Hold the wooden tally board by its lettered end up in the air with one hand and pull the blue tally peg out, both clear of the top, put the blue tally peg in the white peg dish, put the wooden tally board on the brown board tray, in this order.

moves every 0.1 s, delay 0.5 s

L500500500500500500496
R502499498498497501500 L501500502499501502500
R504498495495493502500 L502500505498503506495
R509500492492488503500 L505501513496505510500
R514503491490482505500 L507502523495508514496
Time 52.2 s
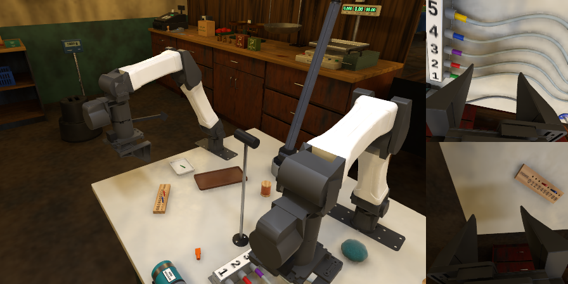C528 R441620450502600499569498427075 L543622344499600501570502428075

R518503488487477506500 L505498529493510519500
R518503486486474507500 L502496533491511522495
R515504485485473507500 L496496536491512524500
R513506485485472507500 L492497539492512524496
R513507485485472507500 L488496540493512524500
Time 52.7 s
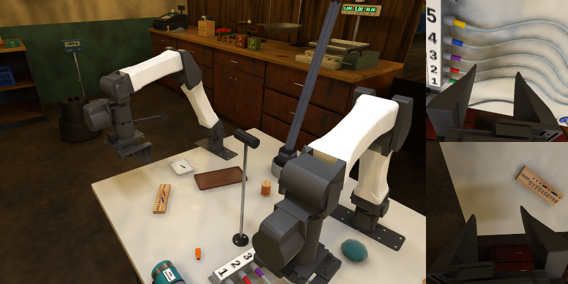C528 R442621450502600499571498430075 L545624347498600502569503427062

R514507485484471507495 L486494539493510523496
R514508484484471508500 L484492540493510523500
R515509484484471508494 L483490542494510522495
R515512483484471507500 L482488542494510521500
R515515483485471507495 L480487541494509520496
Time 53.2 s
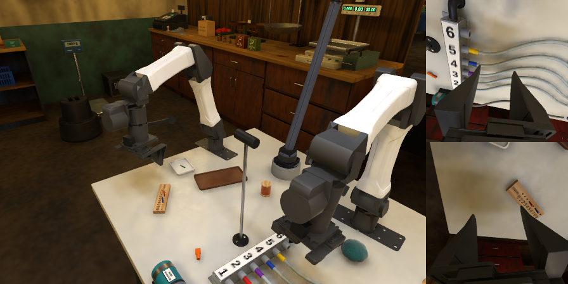C528 R450624448499599489588495452075 L550623361479598497560510420053

R513518484486475506500 L480488536494507518500
R509519485488480505500 L482490530495505515500
R504514486490486504500 L485494519496502511500
R500507487492490503500
hold
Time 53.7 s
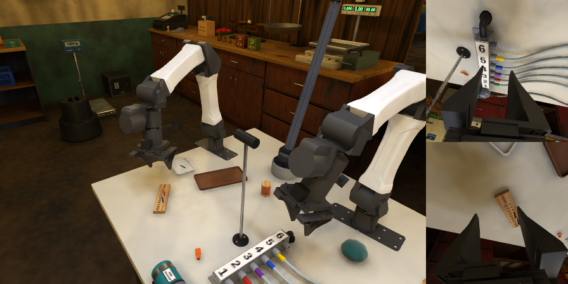C528 R457630446499597477598497481060 L548620377457590494544515412040

L496501498
hold
R502500492
R502503487496496500500
R503512484495495500500
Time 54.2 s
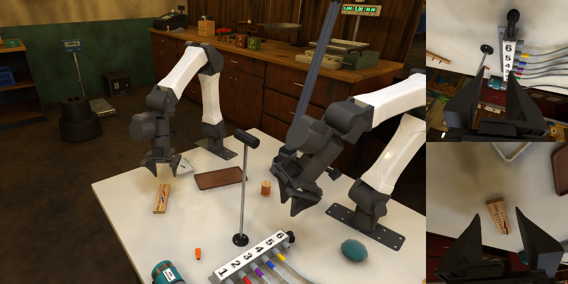C528 R460636444501596471600499499060 L543617387445583495534517408040

R505525484496494499500
R505533487497494499500
R506538492
R505533495
R502523494
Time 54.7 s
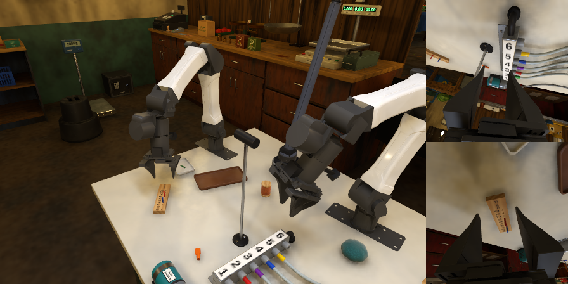C528 R459636443500595468600500501060 L543617387444583494535517408040

R501515493
hold
hold
hold
R505509499500497498460
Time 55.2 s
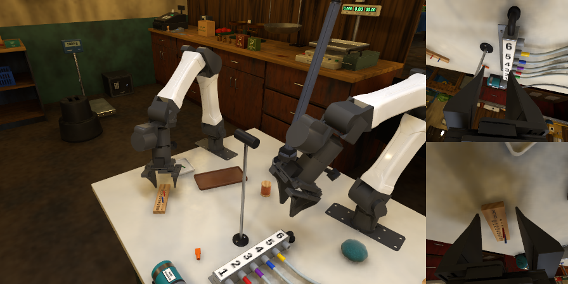C528 R460645440502595467600500504060 L543617387444583494535517408040

R505510500501497498460
R505510500501497497460
R505510500501498497465
hold
R504500499500498498500 L499501506498500504500
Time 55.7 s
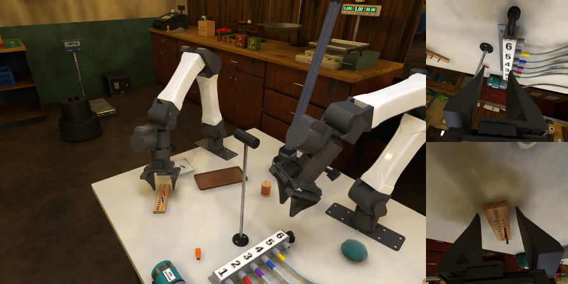C528 R459646439500594465600502505060 L543617387444583494535517408040

R503486497498498499500 L498499515497501507500
R503471498498496500500 L492495529496505511500
R503456500497494500500 L482490540494508516500
R504446501496489500500 L469486545494510519500
R504442501494484500500 L458484544493511520500
R507450503494479499500 L450480539493511521500
R510462508496475498500 L445474533492511522500
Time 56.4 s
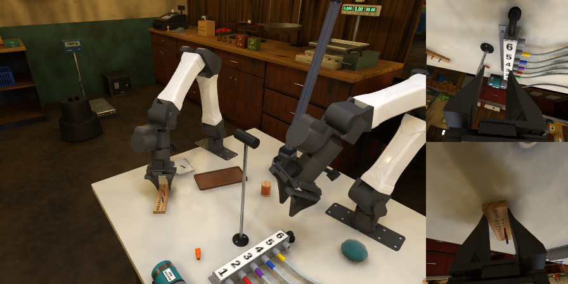C528 R459645439500594465600502505034 L543617388443582494534517407040

R512471511498474497500 L441472532493512522500
R513475511498472497500 L437467534494514523500
R512476508496472497500 L431463535495517524500
R510478506495472497500 L425459535496518526495
R509482505496472497500 L423460535496520527500
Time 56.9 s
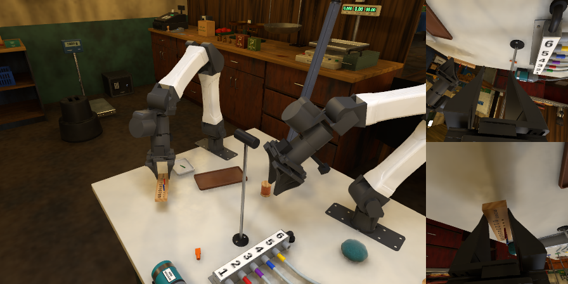C528 R459632438503592462599503515034 L536613406429571502513515402040

R508486504496472496500 L423463536497522527496
R508489503497472495500 L425469536497523527500
R508491504497472495500 L425474536497524527495
R508493505497472495500 L431480535498523526500
R509493506497472495500 L438486533498521525496
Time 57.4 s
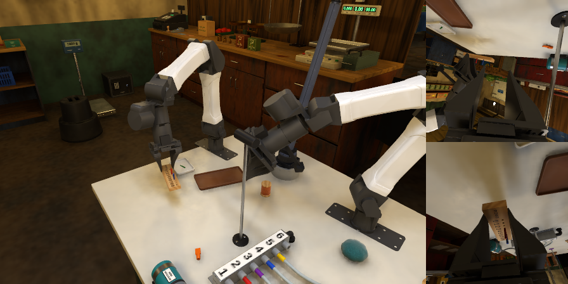C528 R462627442516592465591499541034 L518609418420558511494510401035

R508493505497475495500 L452489529499518521500
R506493503497479496500 L465491523499514517500
R505494501497484496500 L477488517500510514500
hold
hold
